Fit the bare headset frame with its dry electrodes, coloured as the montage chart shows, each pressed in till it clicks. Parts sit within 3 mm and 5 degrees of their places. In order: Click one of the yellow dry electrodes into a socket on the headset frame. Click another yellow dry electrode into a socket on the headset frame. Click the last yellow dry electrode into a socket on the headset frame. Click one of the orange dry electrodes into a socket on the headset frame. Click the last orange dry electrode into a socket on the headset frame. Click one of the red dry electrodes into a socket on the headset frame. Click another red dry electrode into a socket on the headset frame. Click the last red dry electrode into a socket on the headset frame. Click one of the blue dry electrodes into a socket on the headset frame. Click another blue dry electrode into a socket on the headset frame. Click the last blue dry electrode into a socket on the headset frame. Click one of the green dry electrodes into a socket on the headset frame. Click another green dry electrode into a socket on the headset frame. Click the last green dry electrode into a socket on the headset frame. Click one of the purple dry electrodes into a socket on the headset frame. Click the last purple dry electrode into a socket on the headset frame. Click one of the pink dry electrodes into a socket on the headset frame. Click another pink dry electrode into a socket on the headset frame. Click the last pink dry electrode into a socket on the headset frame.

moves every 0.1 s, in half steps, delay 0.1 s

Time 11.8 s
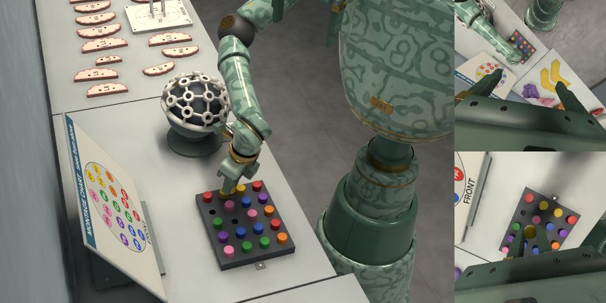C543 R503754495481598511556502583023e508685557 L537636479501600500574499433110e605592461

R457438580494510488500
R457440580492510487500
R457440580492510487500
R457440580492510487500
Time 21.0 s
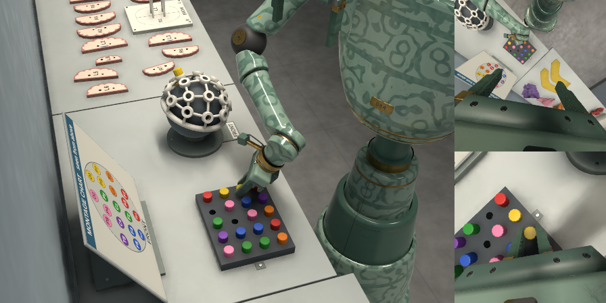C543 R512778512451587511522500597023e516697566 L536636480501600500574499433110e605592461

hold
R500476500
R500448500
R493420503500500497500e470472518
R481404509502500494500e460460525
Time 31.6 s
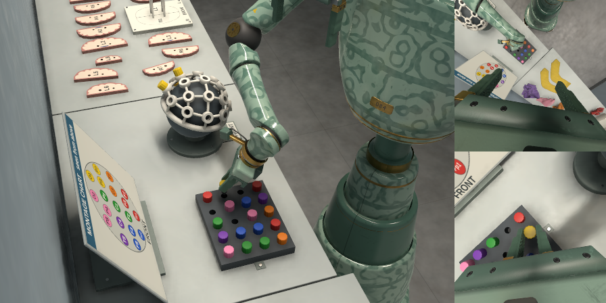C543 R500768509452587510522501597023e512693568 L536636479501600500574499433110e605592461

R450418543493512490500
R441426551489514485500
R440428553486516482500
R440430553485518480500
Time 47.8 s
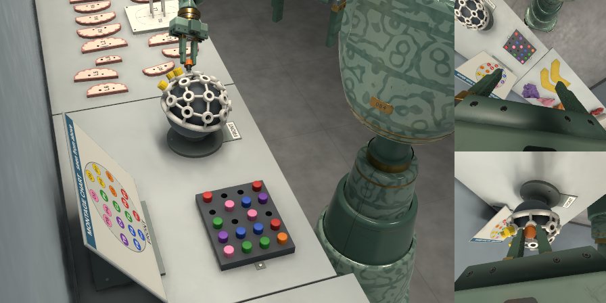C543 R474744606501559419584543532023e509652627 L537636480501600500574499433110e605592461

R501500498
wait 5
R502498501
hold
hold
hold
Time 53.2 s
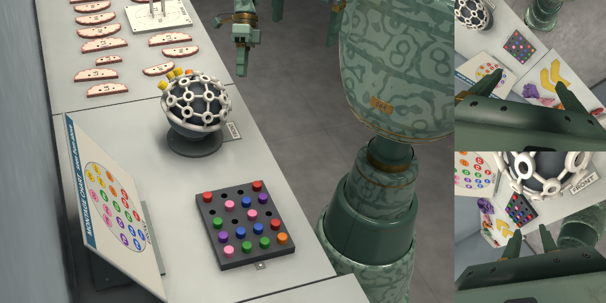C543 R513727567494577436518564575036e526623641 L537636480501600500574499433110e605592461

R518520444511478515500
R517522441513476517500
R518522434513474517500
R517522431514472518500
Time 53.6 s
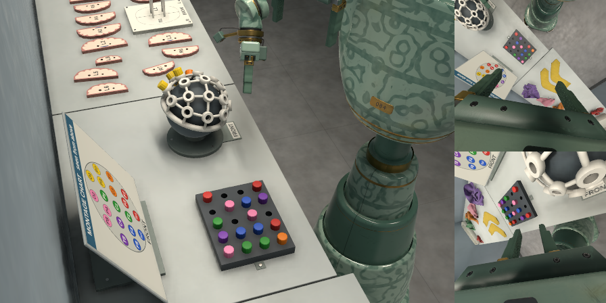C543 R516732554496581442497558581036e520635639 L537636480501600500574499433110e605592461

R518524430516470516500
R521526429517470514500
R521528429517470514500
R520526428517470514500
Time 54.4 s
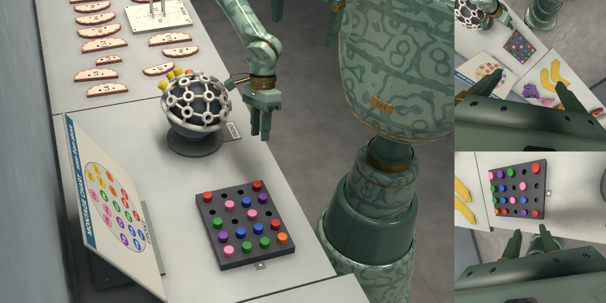C543 R524743522499593462449532580036e496656602 L536636480501600500574499433110e605592461

R519526432517470510500e487514377
R519528432519468508500
R518526430519468508500
R518528430520468507500
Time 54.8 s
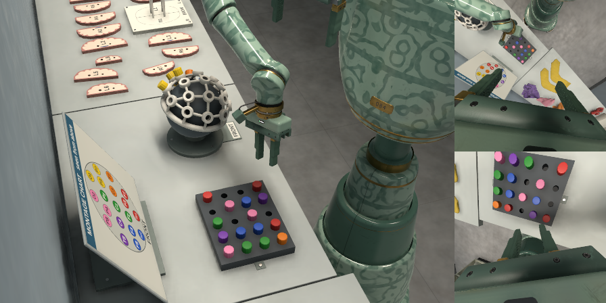C543 R528750507500597476430517569036e492660576 L536636480501600500574499433110e605592461

R518528430518468506500
R518528430518470506500
R520528428517472504500
R521528426515476503500
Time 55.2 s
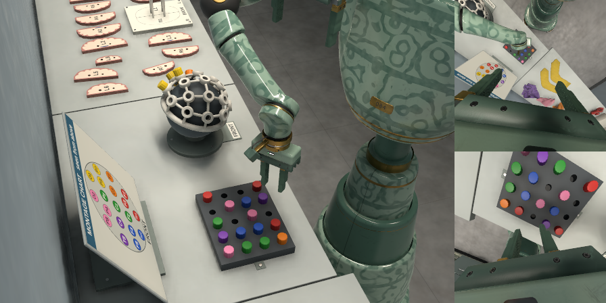C543 R532756491500600490415505552036e498662551 L536636480501600500574499433110e605592461

R520528428512482501500
R517528431507486500500
R516534443504490501500
R513538455502494501500
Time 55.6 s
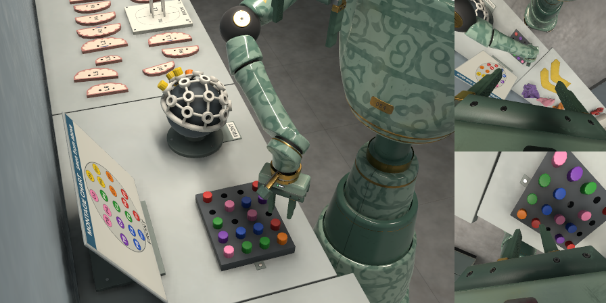C543 R536763476501600499409501541036e509667533 L536636479501600500574499433110e605592461

R506538475502498501500
R501534491
R500524497
R500512500
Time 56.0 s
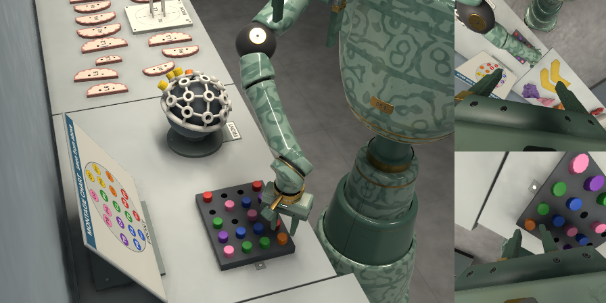C543 R537771471500600501408500539036e518674527 L537636479501600500574499433110e605592461

hold
hold
hold
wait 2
R500518500
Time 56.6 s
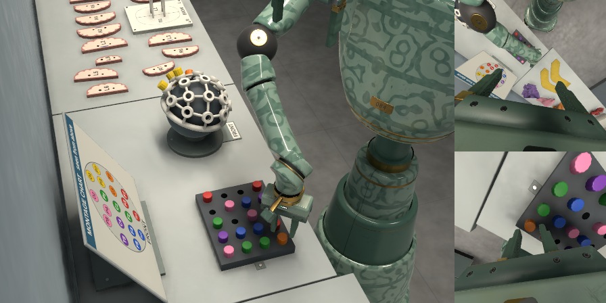C543 R537771471500600500408500539036e519675527 L536636479501600500574499433110e605592461

R500536500
R500536500
R500524500
R502512501
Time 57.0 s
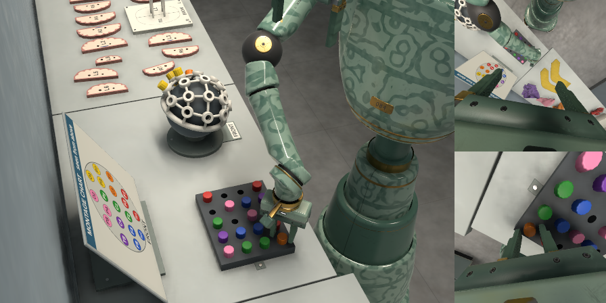C543 R537777471500600500408500539036e523679527 L537636479501600500574499433110e605592461

hold
hold
R500500500500498500475
hold
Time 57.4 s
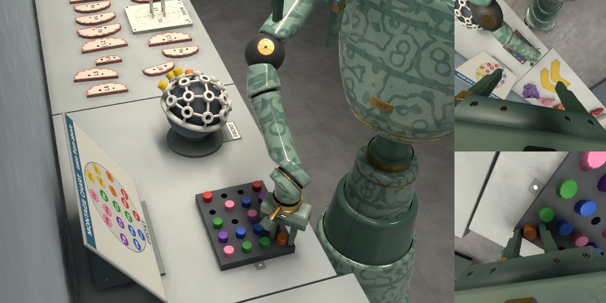C543 R537779471500600500408500539036e524680527 L536636480501600500574499433110e605592461

hold
hold
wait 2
R500478500
R499454502
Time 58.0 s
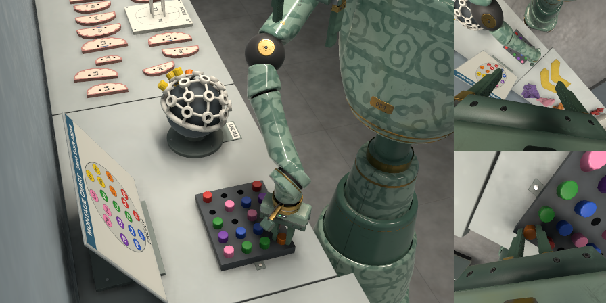C543 R537779471500600500408500538023e524680527 L536636479501600500574499433110e605592461

R498430506500502500500e453446508
R498416513498506499500e446436510
R490424535497508500500
R483442554497512500500
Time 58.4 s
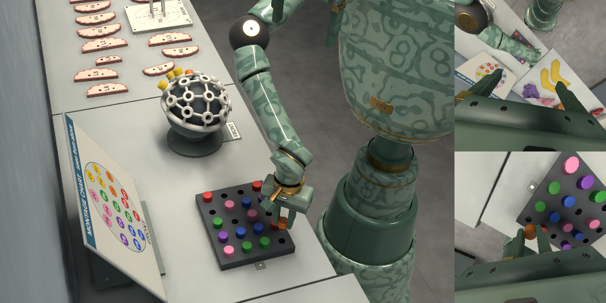C543 R537763473500600498409501541023e514670529 L536636479501600500574499433110e605592461

R477454570496518499500
R475458576493524500500
R473460579491530499500
R473460582488534499500
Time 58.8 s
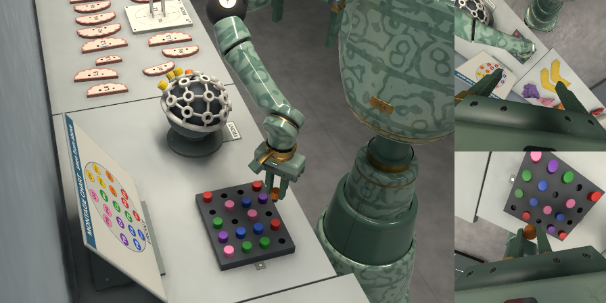C543 R532753487499600493416503554023e501661541 L536636480501600500574499433110e605592461

R472458583487536498500
R472458583488536496500
R472458583488536496500
R472460583486536495500
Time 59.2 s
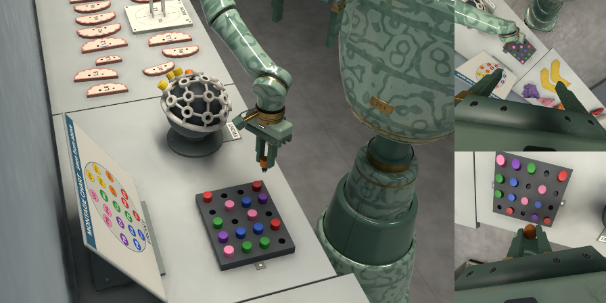C543 R526744505498599484433511573023e492655563 L536636480501600500574499433110e605592461

R472460583486536495500
R474460585487536493500
R473462582487534493500
R473464579486534492500
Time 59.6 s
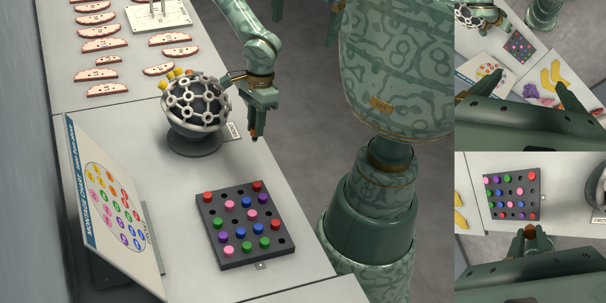C543 R519735523496596474455522587023e492650592 L536636480501600500574499433110e605592461

R474464577487532491500
R475464576487532491500
R475466573487530491500
R475468573487530491500
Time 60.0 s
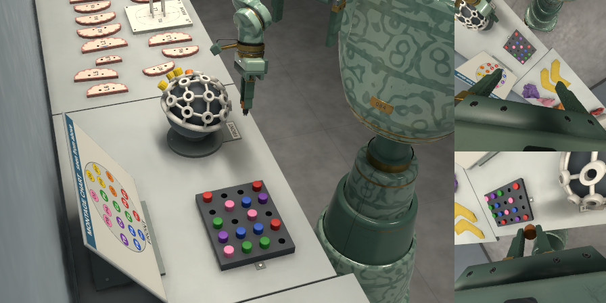C543 R514727540495593465479533592023e503645621 L536636480501600500574499433110e605592461

R474468575488530489500e598478597
R474466575487530488500e608480587
R475468573487530488500
R474472570488528489500
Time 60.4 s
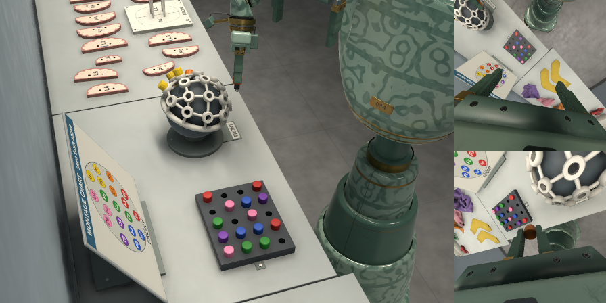C543 R508720557494590457503544590023e525640642 L536636480501600500574499433110e605592461

R475480563488524489500
R474484557490522490500e561484524
R473488555490520490500e553494518
R473492555490520490500e546496515
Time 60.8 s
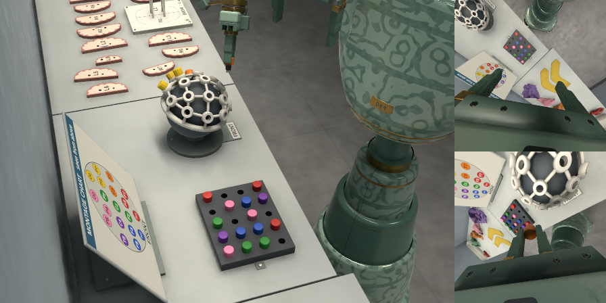C543 R503716571492587451523550584023e542634650 L536636480501600500574499433110e605592461

R469498557488520489500e536502511
R467504560489520487500e529512508
R458510566489520487500e523522506
R450518570491520489500e510532503
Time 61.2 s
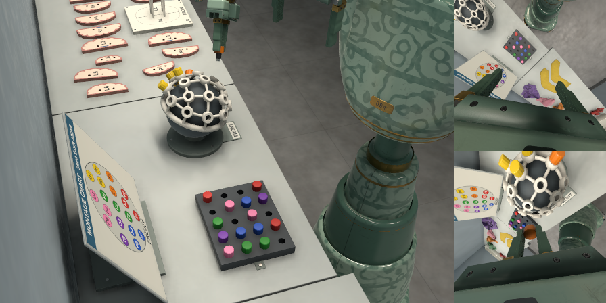C543 R496716584492583444539554575023e550635653 L537636480501600500574499433110e605592460

R446532565493516490500
R450546550496512492500
R466548517498508496500
R484542488
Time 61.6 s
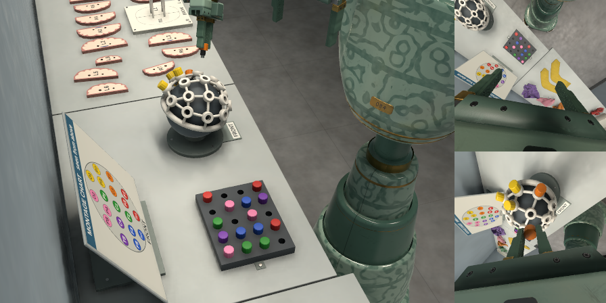C543 R485724596491580441551555566023e549643653 L536636480501600500574499433110e605592461

R496528482
R500514490500500500500
R501504496
hold
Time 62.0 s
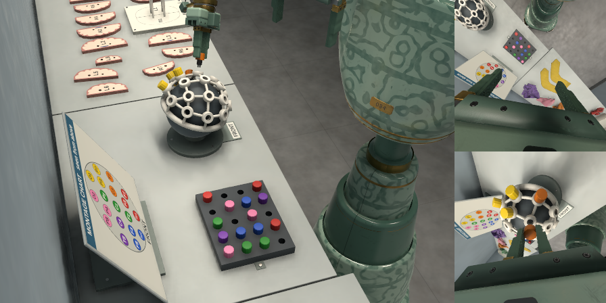C543 R483729593491580440552555566023e544647651 L537636479501600500574499433110e605592461

hold
hold
hold
R498506499
R496514495
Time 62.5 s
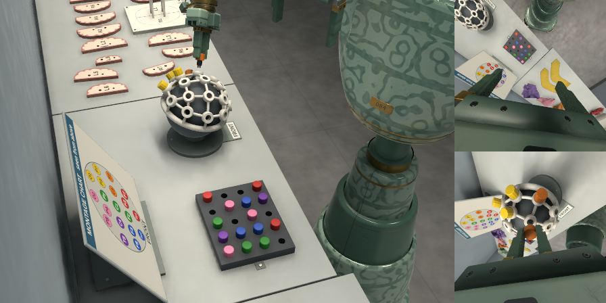C543 R483729593491580441552555566023e544647651 L537636480501600500574499433110e605592461

R494520488
R496522482
R498524482
R498524482
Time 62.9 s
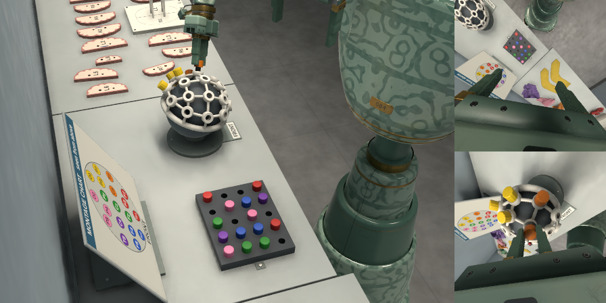C543 R482734590491580440551555566023e541649650 L536636480501600500574499433110e605592461

R497522483
R499522484
R499524484
R500522486
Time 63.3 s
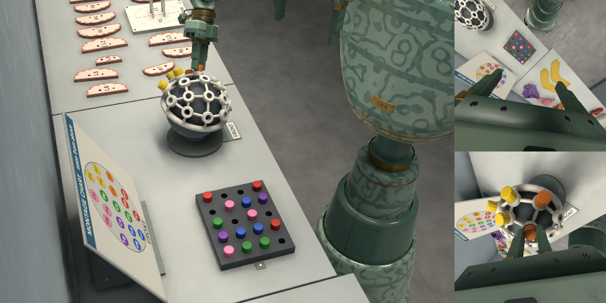C543 R482736589490579440551556565024e539650649 L538636480500600499574499433110e605592461

R500512493
R503502500
R501500498
R501500498
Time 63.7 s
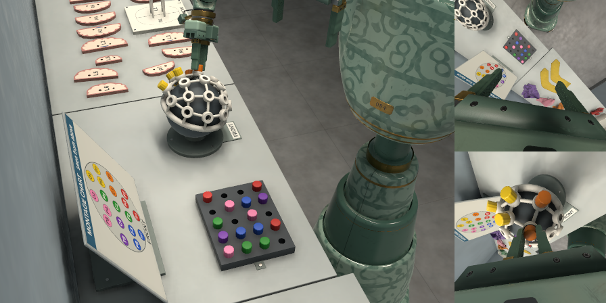C543 R482736589490580440551555566023e539650649 L536636479501600500574499433110e605592461

hold
hold
R501500498501500498510
R500498500501500498514
